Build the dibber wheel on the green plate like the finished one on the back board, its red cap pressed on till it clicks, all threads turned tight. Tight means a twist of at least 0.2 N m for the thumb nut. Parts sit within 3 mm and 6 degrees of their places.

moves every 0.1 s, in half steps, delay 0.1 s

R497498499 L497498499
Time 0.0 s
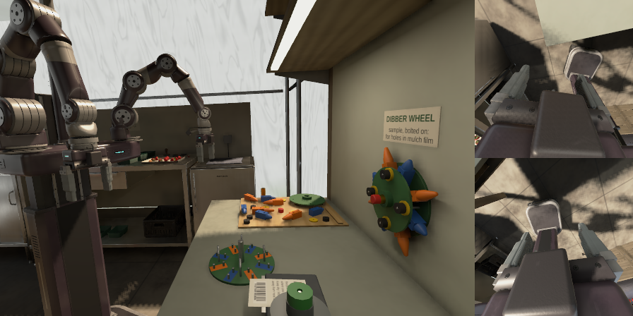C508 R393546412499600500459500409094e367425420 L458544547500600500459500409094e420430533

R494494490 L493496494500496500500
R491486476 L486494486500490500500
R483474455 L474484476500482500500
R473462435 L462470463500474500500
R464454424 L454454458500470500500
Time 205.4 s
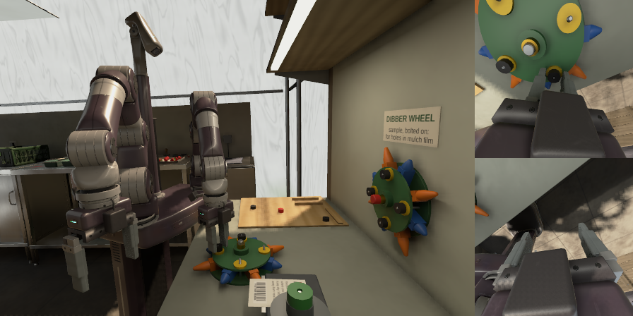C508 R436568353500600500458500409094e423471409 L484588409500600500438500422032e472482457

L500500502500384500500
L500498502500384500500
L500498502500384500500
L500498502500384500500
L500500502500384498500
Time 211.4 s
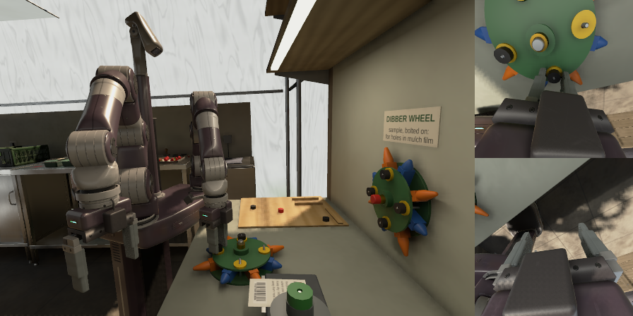C508 R436568353500600500458500409094e423471409 L484589409500600500458500409032e472482456

L500498500500456500468
L500500500500480500500
hold
L500500502500500500500
L500500502500508500500
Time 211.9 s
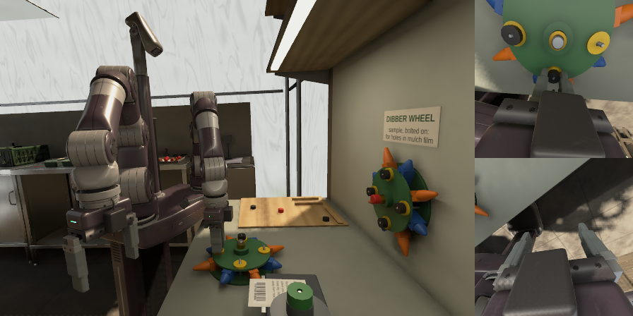C508 R436568353500600500458500409094e423471409 L484589409500600500487500401025e472483456

L500500502500550500500
L500500502500594500500
L500500504500612500500
L500500504500614500500
L500498504500616500500
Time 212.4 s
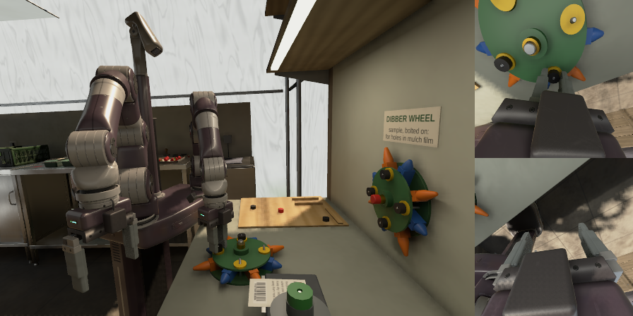C508 R436568353500600500458500409094e423471409 L484589409501600500426500433025e472483456

L500498504500616500500
L500498504500616500500
L500498504502616500500
L500498504502616500500
L500498504500616500500
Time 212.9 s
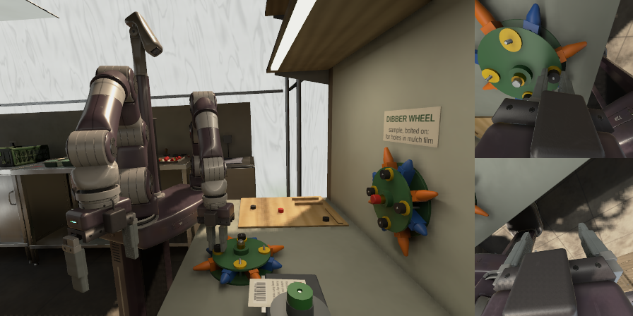C508 R436568353500600500458500409094e423471409 L484589409501600500407501537025e471483457

L502498504500616500500
L502498504502616500500
L502498504502616500500
L502498502500616500500
L502498502500618500500
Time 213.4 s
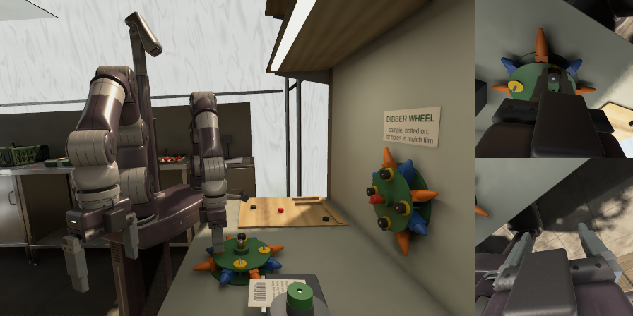C508 R436568353500600500458500409094e423471409 L484589409500600500480500598025e472483457

L502498502500610500500
L502498502500576500500
L500498502500540500500
L500498504500518500500
hold
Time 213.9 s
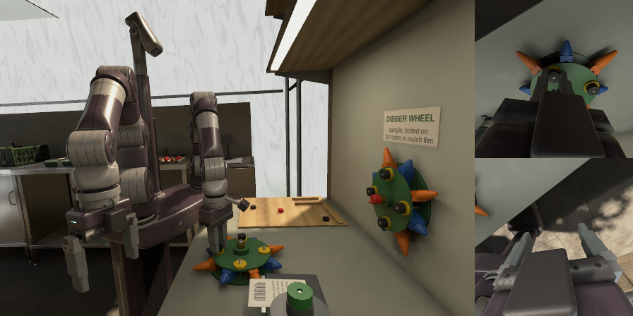C508 R436568353500600500458500409094e423471409 L484589409500600500559500581023e472483457

hold
L500498504500542500500
L500498504500578500500
L500498504500556500500
hold
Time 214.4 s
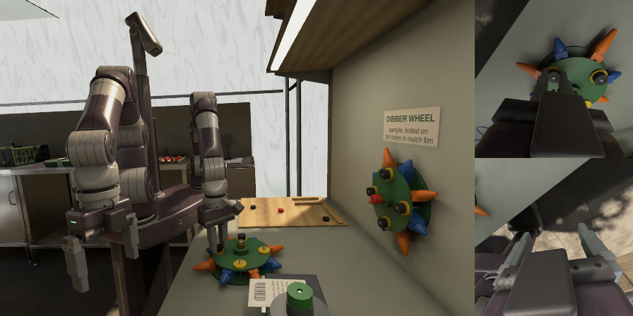C508 R436568353500600500458500409094e423471409 L484589409501600500583500555023e472483457

L500498504500504500500
hold
L500498504500502500510
L500498504500502500509
hold
hold
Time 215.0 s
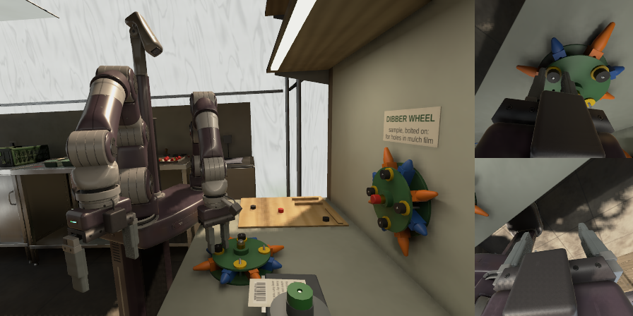C508 R436568353500600500458500409094e423471409 L484589409501600500586500551032e472483457

L500500500500492500500
L500500502500450500500
L500500502500408500500
L500500502500400500500
L500500502500412500468
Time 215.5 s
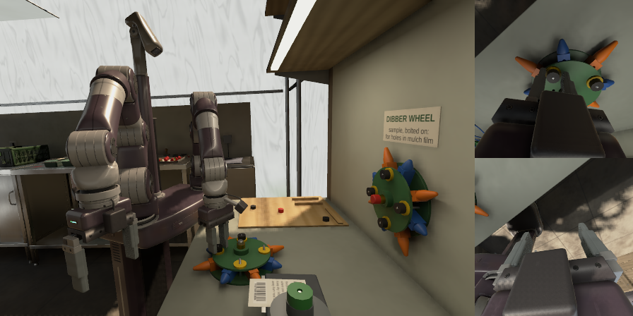C508 R436568353500600500458500409094e423471409 L484589409500600500570500572032e472483457

L500500502500448500500
L498498502500482500500
hold
L500498502500504500500
L500498502500528500500
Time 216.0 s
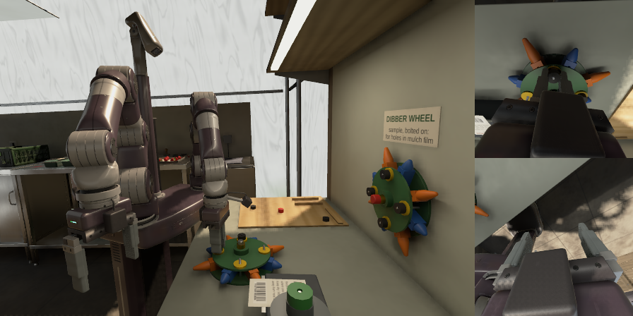C508 R436568353500600500458500409094e423471409 L484589409500600500524500597023e472483456

L500498502500548500500
L500498502500536500500
hold
hold
hold
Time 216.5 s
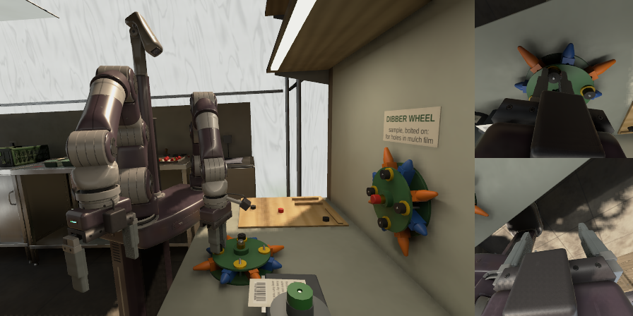C508 R436568353500600500458500409094e423471409 L484589409500600500546500589023e472483456

hold
L500500502
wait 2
L498500502500538500500
L498500502500570500500
L500500502500552500500
hold
